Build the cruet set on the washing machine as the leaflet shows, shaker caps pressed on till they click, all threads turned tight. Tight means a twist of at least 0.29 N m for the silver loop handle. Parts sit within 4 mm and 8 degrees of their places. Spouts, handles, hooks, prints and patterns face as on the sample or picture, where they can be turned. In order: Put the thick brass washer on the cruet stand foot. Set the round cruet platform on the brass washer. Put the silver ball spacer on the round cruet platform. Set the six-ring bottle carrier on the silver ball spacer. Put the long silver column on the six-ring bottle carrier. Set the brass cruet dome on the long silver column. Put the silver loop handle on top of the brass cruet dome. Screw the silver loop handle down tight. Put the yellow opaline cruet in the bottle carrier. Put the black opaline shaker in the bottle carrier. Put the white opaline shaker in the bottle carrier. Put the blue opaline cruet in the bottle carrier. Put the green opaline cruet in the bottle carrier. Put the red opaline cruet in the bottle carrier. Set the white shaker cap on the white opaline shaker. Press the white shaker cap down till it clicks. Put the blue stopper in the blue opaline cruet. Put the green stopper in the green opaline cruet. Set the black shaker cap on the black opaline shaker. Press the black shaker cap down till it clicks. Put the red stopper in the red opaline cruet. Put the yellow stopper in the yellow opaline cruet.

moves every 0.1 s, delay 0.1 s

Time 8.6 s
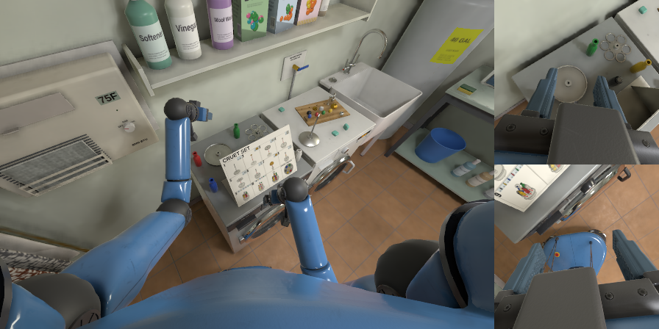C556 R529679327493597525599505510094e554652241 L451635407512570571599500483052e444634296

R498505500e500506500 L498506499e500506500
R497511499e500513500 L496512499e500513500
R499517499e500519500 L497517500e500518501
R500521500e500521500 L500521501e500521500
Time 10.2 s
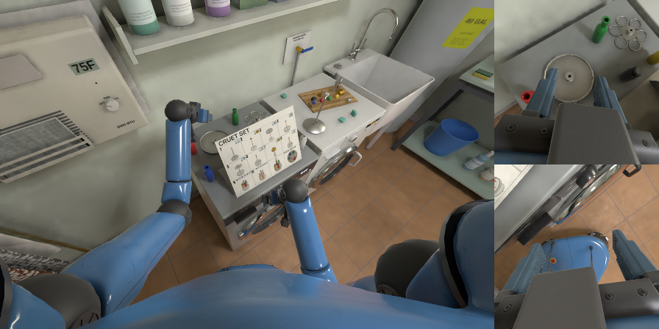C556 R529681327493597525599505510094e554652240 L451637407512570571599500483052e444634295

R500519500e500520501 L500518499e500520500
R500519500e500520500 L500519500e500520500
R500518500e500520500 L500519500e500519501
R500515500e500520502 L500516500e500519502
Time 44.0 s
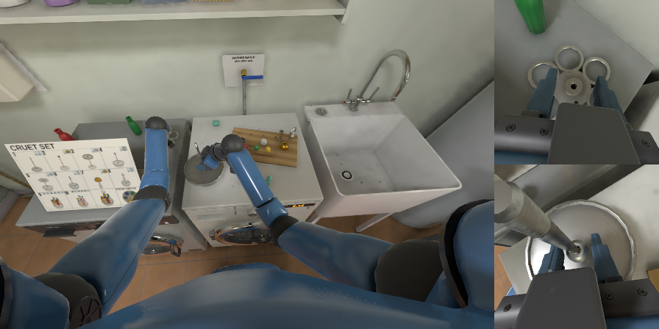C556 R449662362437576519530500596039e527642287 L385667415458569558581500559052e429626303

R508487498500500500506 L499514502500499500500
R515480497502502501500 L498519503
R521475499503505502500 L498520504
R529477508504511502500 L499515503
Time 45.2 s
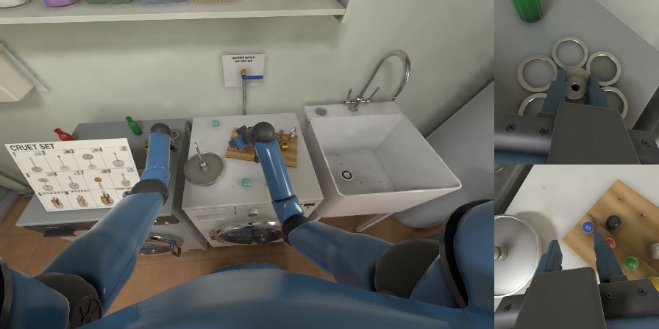C556 R488652387459574553578499563045e537643289 L384677417457569558580500560029e428622307

R552504531498522500500
R554504529499522499500
R555504526500522499500 L500499500
R553502522500520500500 L501493500
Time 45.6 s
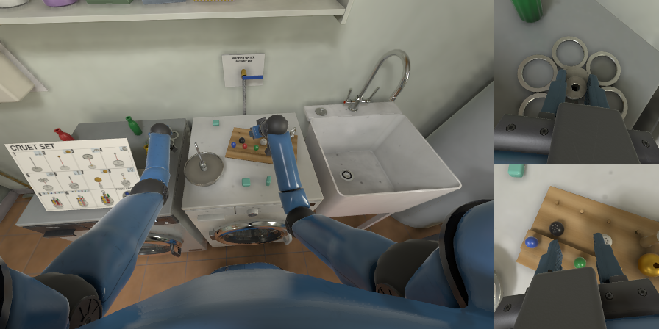C556 R511654401478576561594500533045e541641294 L384677417457569558580500560029e428622307

R549501518500518500500 L503484500
R541501513500515500500 L509475501500501501500
R533500509501512500500 L518468501500502502500
R524499506501509500500 L528461500500503503500
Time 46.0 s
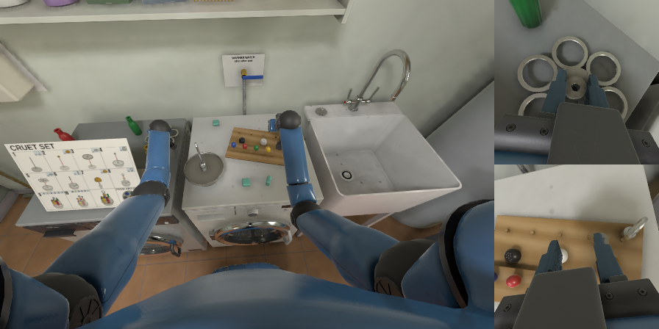C556 R532655410496576565600501506045e545639298 L386671417457569558581500559029e429623305

R515500503500506499500 L535456497500503503500
R507500501 L539455493500503503500
L541456488500504502500
R500499499 L541456483500504502500
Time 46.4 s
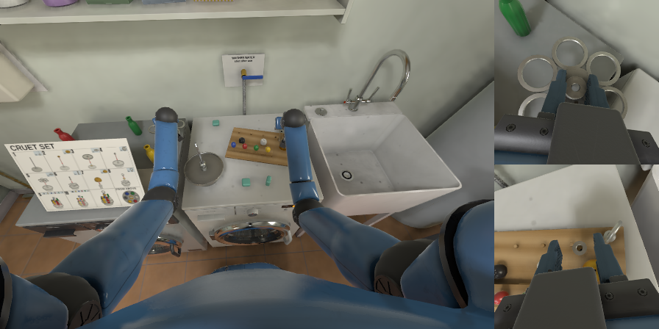C556 R540655412502576565600500497045e546638299 L401653416457568560583504555029e436627303

R500499499 L540458479500503501500
L539461474500503500500
L539463470500504500500
L538467464500504500500
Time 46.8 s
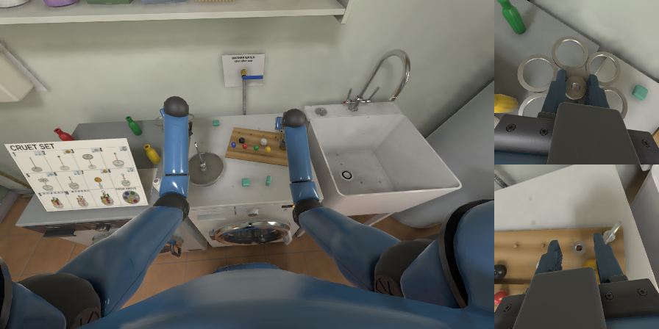C556 R540655412502576565600500497045e546638299 L419635407460567563586505550029e443631299

L537472460499505499500
L536478455499505498500
L534483452500505498500
L530489451500505498500
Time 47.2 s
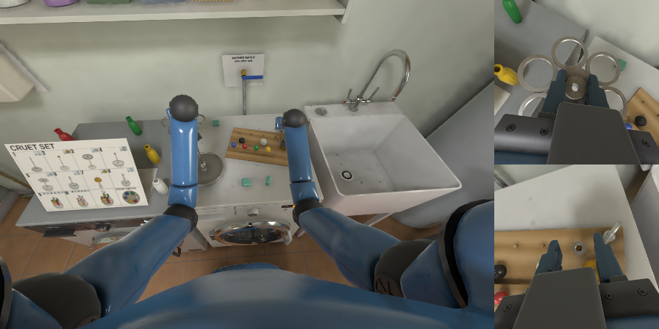C556 R540655412502576565600500497045e546638299 L435622390466568565590504544029e449636292

L527494453499505498500
L521498459499504498500
L515502467499503498500
L509506478
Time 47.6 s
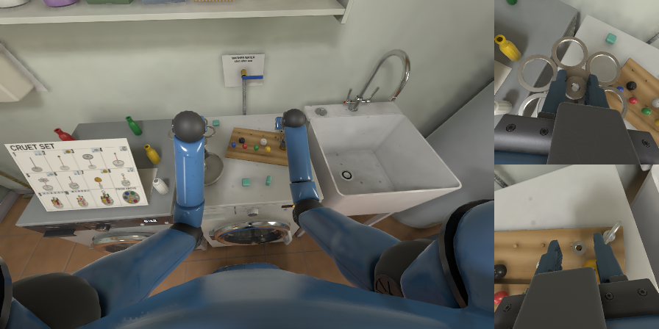C556 R540655412502576565600500497045e546638299 L447619370473569567593501537029e453642283

L505508488500501499500
L502505496
hold
L500500500
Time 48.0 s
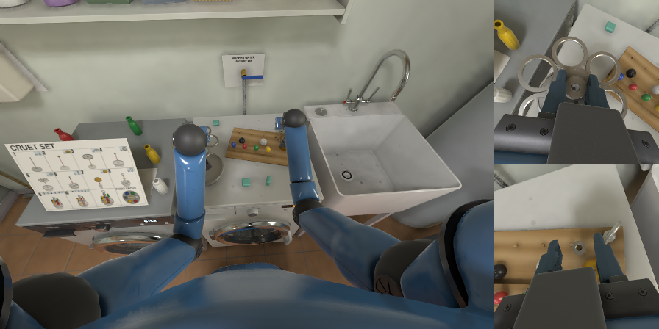C556 R540655412502576565600500497045e546638299 L450621363475569568594499535029e453645277

hold
L500500499
L500503499499500500500
L500506499
L500507500
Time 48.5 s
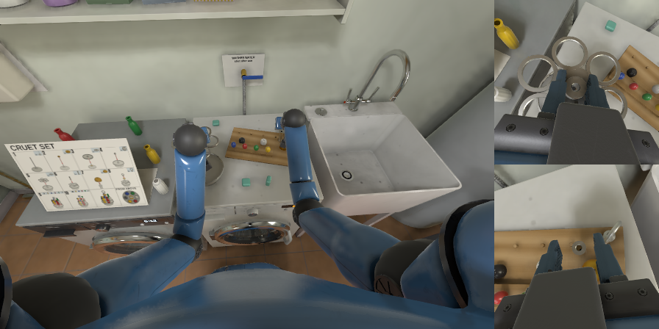C556 R540655412502576565600500497045e546638299 L450623363475570567594500535029e453645277

L500507500
hold
hold
hold
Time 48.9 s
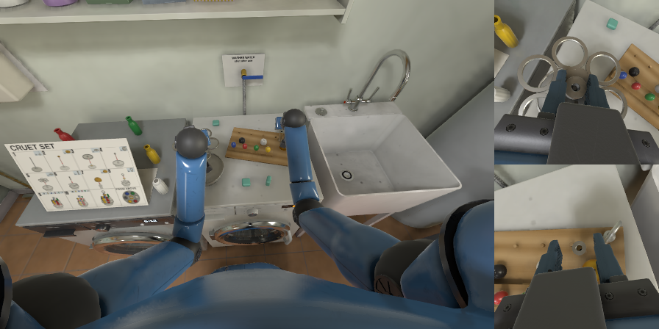C556 R540655412502576565600500497045e546638299 L450625363475570567594500535029e452646274

L501506499
L500514499
L500525498
L500535498
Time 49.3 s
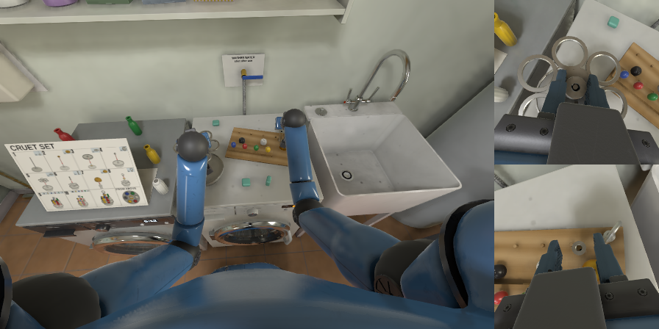C556 R540655412502576565600500497045e546638299 L450629363475570567594500535029e452647272

L501540498
L501539498500501501500
L501534498
L501528498
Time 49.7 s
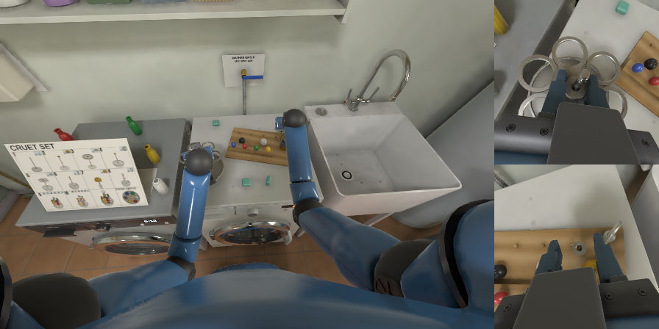C556 R540655412502576565600500497045e546638299 L450646363475569567594501534029e449650261

L501519498
L501512498499500500510
L501506498
hold
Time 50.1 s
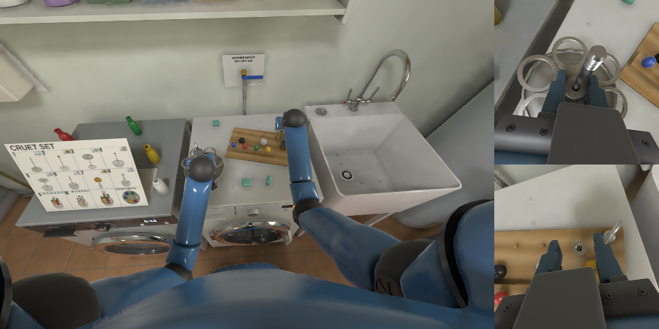C556 R540655412502576565600500497045e546638299 L450654363475570567594501534029e448651256

hold
hold
hold
hold
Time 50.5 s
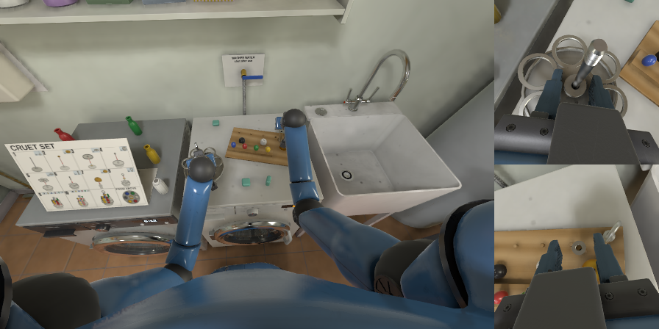C556 R540655412502576565600500497045e546638299 L450654363475570567594501534039e448651256

hold
R500506501 L501495496
R500513501 L503489491
R500520502 L506487483500502500500
R500525503 L509488474499506500500
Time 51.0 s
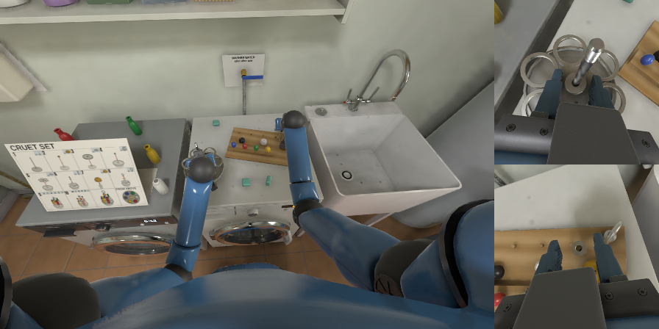C556 R540658412502576565600500497045e546639298 L451652361475570567594501534039e448652255

R500526503 L514496464498513501500
R500526502 L518507458498519501500
R500524502501501501500 L524520460498524501500
R500520502 L530529465499527501500
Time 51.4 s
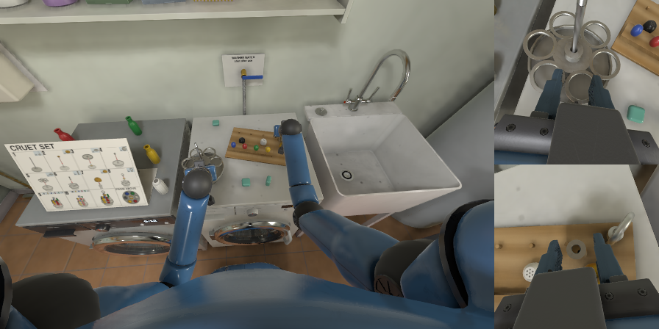C556 R540669414502576565600500497045e546639297 L457650346487571569599502517039e444653242

R500515501500500500500 L530534471500525500500
R500511501500500500460 L527534476500521498500
R500506501500500500460 L522529480500516497500
R500501500500500500460 L517522484500512498500
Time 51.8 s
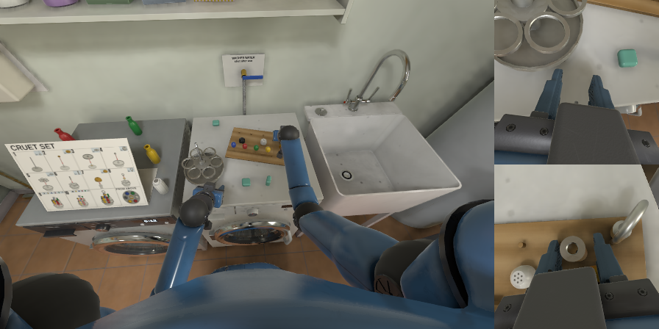C556 R540676415502575566600501496045e546640297 L469664333512572569598503480039e438651223

L511516488500508498500
R500500500500500500469 L507510492500505498500
L503505496
L501501499500501500500
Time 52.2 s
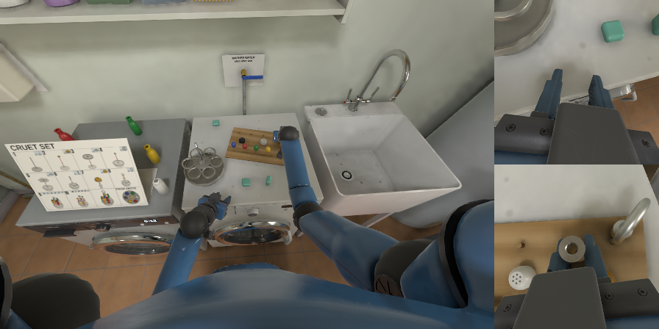C556 R540677415502575566600501496022e546640297 L475672328523571567594500467039e435649216

hold
hold
hold
R500499500
R498492500 L500500500
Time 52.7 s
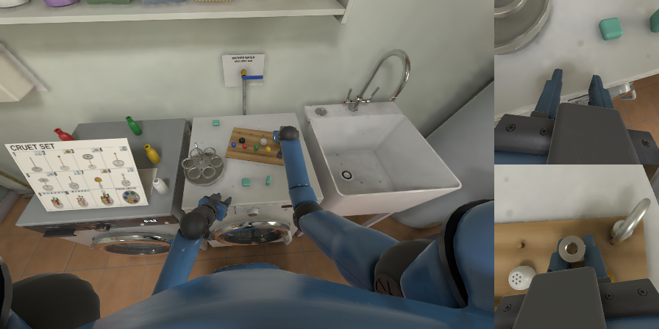C556 R540677415502575566600500496022e546640297 L475672327524571566594500466039e435649215

R495484499500499500500
R486476497500497500500
R476471494500495500500
R464466490500493500500
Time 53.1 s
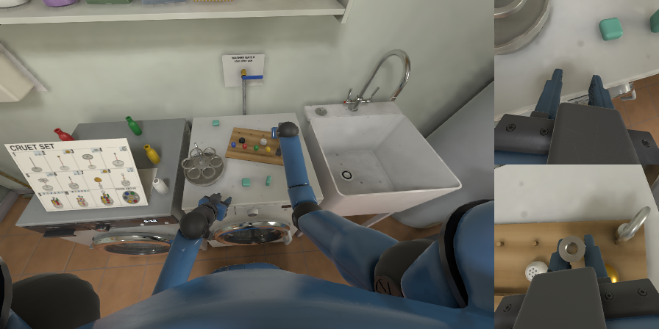C556 R535669413500575566600500499022e545640297 L475672327524571566594500466039e435649215

R456464486500491500500
R452463481500490500500
R452463477500490501500
R454464473500489501500
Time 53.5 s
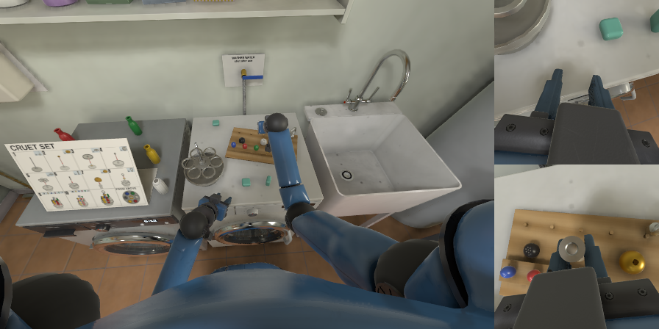C556 R516653406491575565599500512022e540639296 L475672327524571566594500466039e435649215

R454465471500489500500
R453467470499488500500
R452469469499487500500
R450473468500487500500
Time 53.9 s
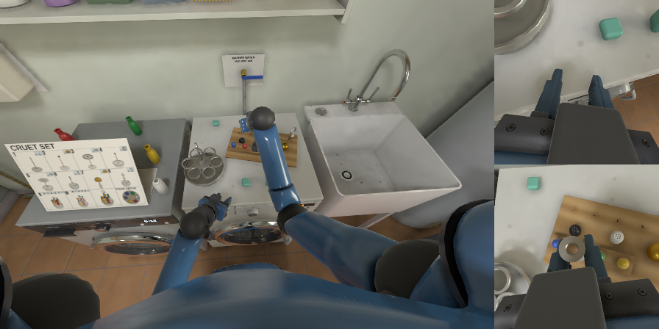C556 R496638393480576562596501530022e533639295 L475672327524571566594500466039e435649215

R448476469500486500500
R446479469500486500500
R446480470500486500500
R448482469500485500500
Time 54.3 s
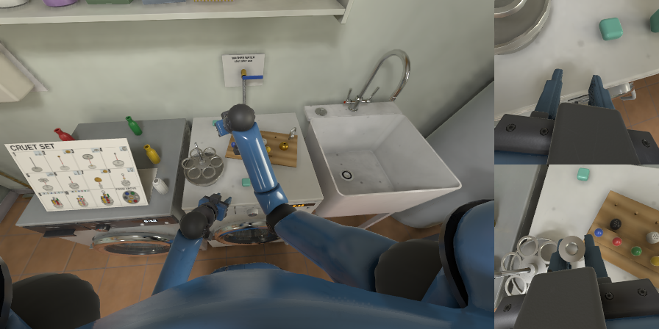C556 R473628379468576557587500549022e525637294 L475672327524571566594500466039e435649215

R452484470500486501500
R460488473500489501500
R469492477500491500500
R480498484500494500500
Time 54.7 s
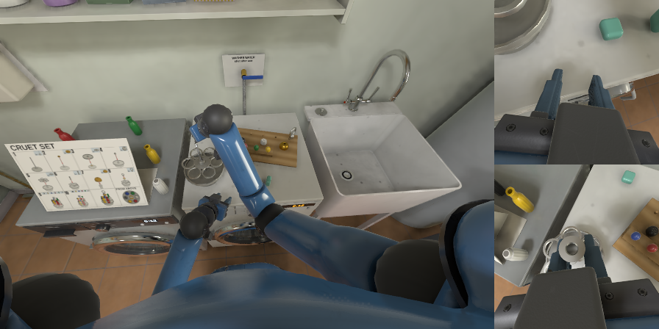C556 R453622367458575550577500564022e516634293 L475672327524571566594500466039e435649215

R489504491500496500500
hold
hold
R500500500
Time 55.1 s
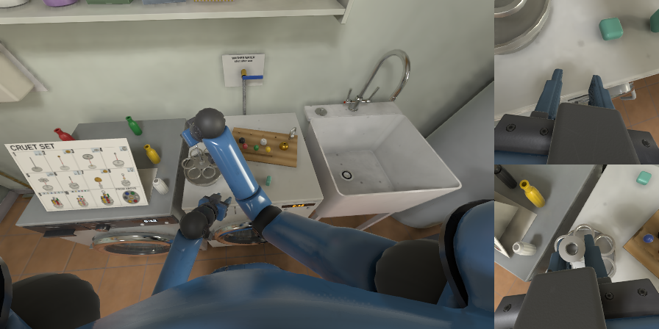C556 R449623363455575548573500568022e514634292 L475672327524571566594500466039e435649215

hold
hold
hold
R501503500
R502507500500500499500
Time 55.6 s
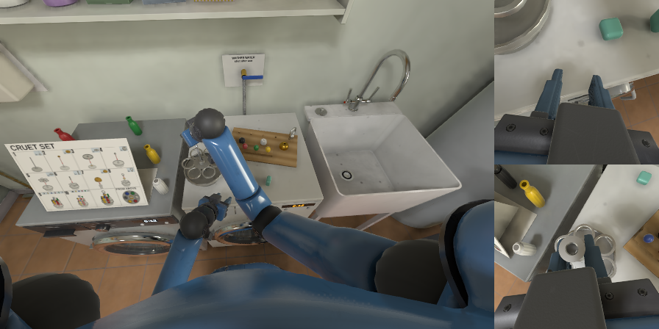C556 R449623363455575548573500568022e514634292 L475672327524571566594500466039e435649215

R501510500
R500512500
R500520500
R500529500
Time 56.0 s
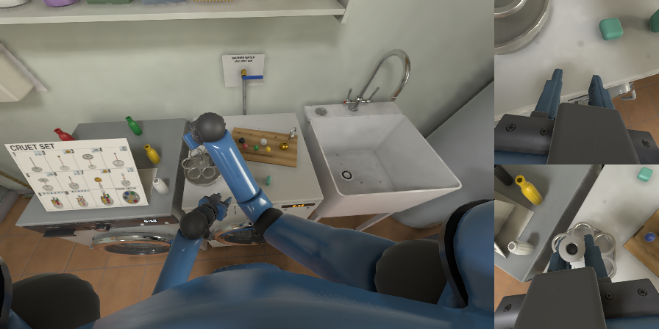C556 R449628363456576548573500568022e515635290 L475672327524571566594500466039e435649215

R500534500
R501534499
R501530499
R500524500
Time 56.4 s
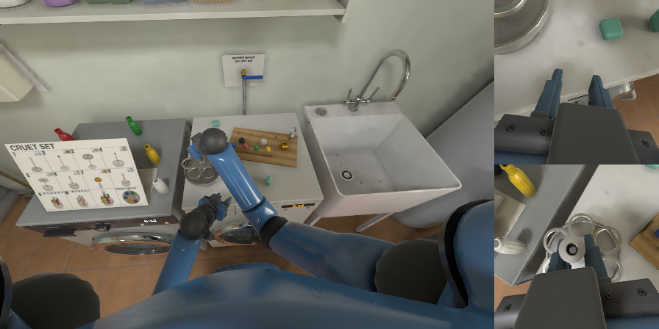C556 R449642363456576548573500568022e520640285 L475672327524571566594500466039e435649215

R500517500
R500510500500500500511
R500505500
hold
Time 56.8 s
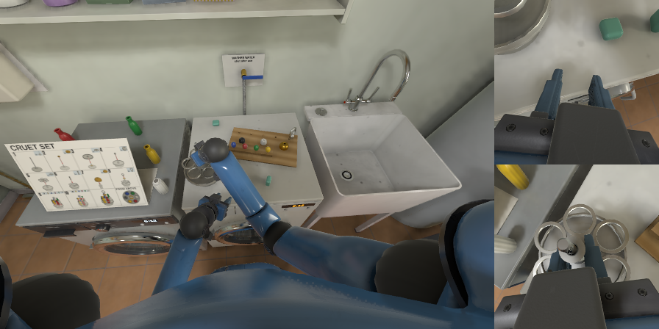C556 R449650363456576548573500568022e522642282 L475672327524571566594500466039e435649215

hold
hold
hold
R503493496
R507486492
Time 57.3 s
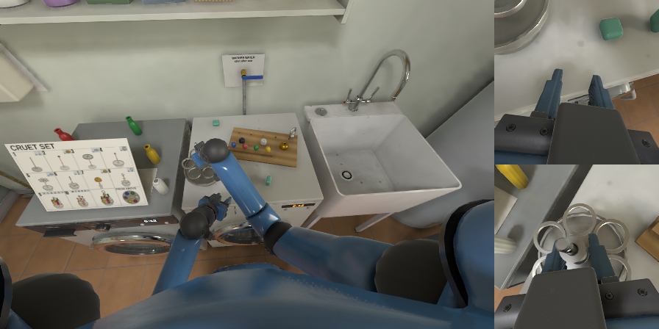C556 R449651363456576548573500568033e522642282 L475672327524571566594500466039e435649215

R514483484499501500500
R522484478498503499500
R530489476497507499500
R534494481495510498500
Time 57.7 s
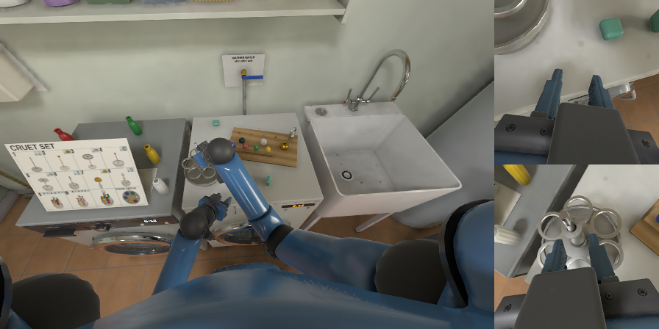C556 R455644357457577548575500566033e525644279 L475672327524571566594500466039e435649215

R536500501493513497500
R536505522492515497500 L501500501500500500531
R534508540492516497500 L504500507500501500500
R532509550492517497500 L509500515
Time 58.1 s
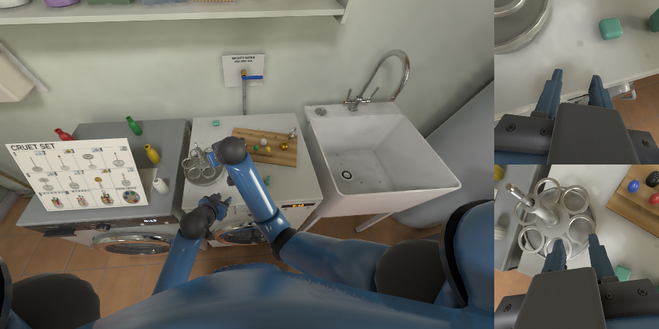C555 R470643357469582548586503551033e528645280 L475672328524571566594500466039e435649216

R534508552493516498500 L516499525500503500500
R537507550493516498500 L523497534500504500500
R541505547493516498500 L530493541500505500500
R544503545493515498500 L534489545500505500500
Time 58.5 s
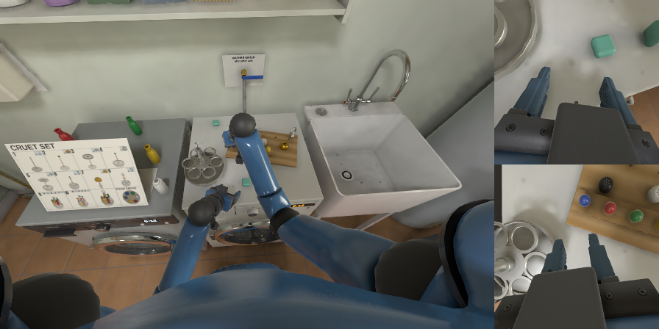C556 R485647379483588544596505528033e528638294 L482672338527571566593500463070e439652228

R546502542493515499500 L535485545500506500500
R549501538494515499500 L536482544500506500500
R551500534494515499500 L537483543501506500500
R553499530493515499500 L538485542501506500500
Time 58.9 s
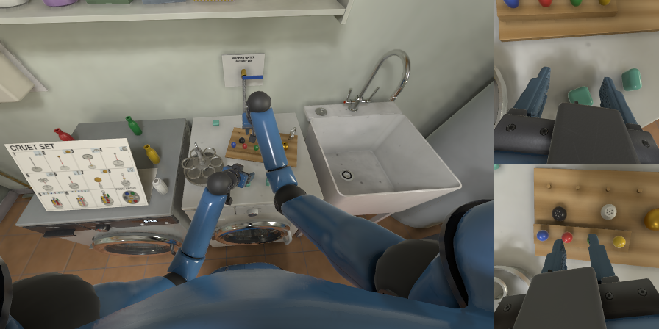C556 R506648398494593536600504505033e532629308 L497666358532571563589500455070e449652252

R556498526493516499500 L539489542500506499500
R557497523494515500500 L541494542500506499500
R556496518494514500500 L543500541501506500500
R553496514494513500500 L544504539501506500500
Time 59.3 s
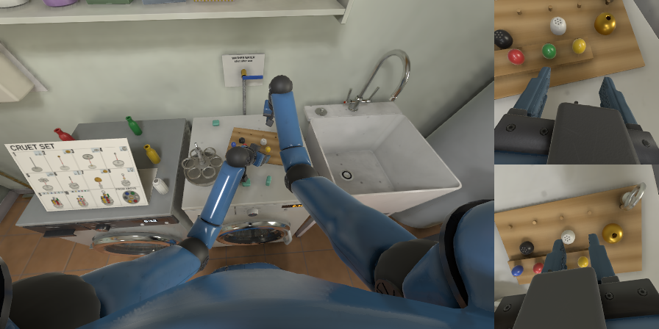C556 R530648410502596526598503481033e540618320 L515661377538570560585499447070e460645273

R546496509495512500500 L542506535501506499500
R536496506497509500500 L540507531501505499500
R525496503498506500500 L534506525501504500500
R516497501498504499500 L528503518500504500500
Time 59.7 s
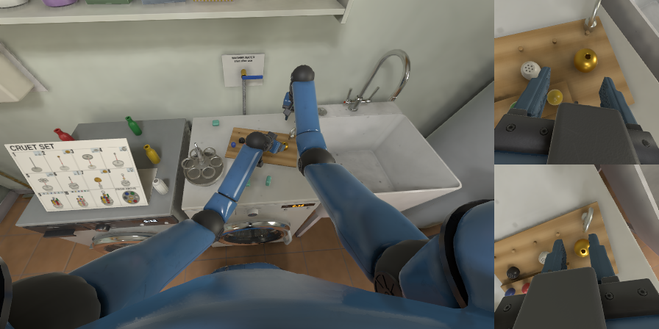C556 R550646415506598518593501464033e549610327 L533664393543570557580500440070e470633290

R507498500 L520502511
L512501507501501499500
L505500503501501500500
hold
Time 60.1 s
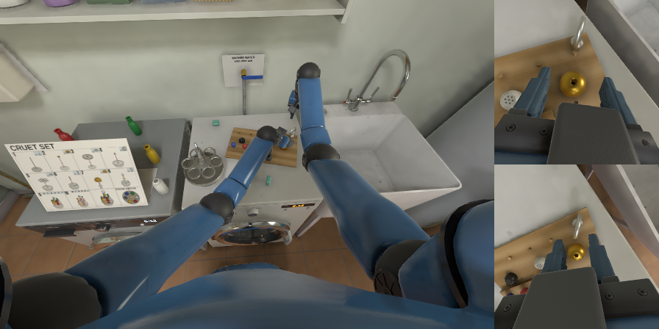C556 R555646415507598516592500461033e551608328 L543665400546569556577500437070e476624297

hold
hold
R500504500500500500497 L501508501
R500509500 L502516503
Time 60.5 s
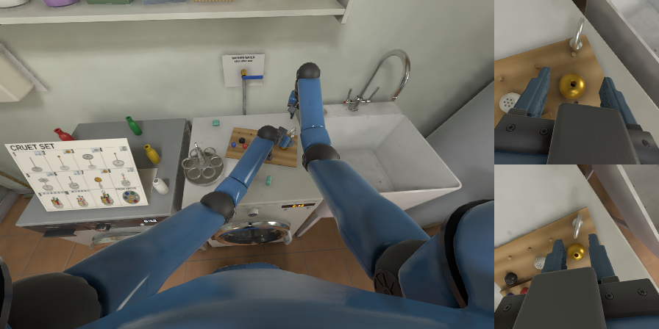C556 R555646415507598516592500461033e551608329 L543664400546569555577500436070e477624298

R500513500 L503522504500500499500
R500515500 L503523504
R500513500500500501500 L502518504
R500508500 L501512502500500500460
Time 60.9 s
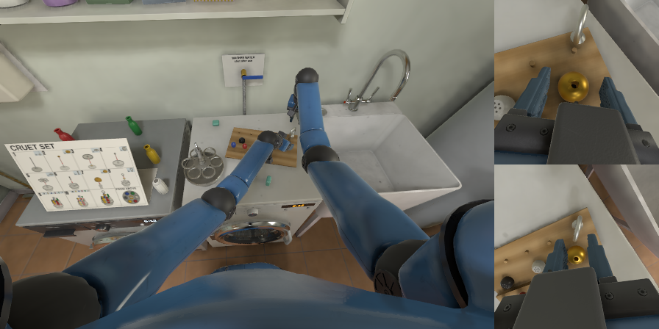C556 R555651415507598516592500461030e551609328 L544673402546569555577500436070e478621300

R500503499 L501505501500500500460
L500502499500500500460
L500500499
L500500499500500500460
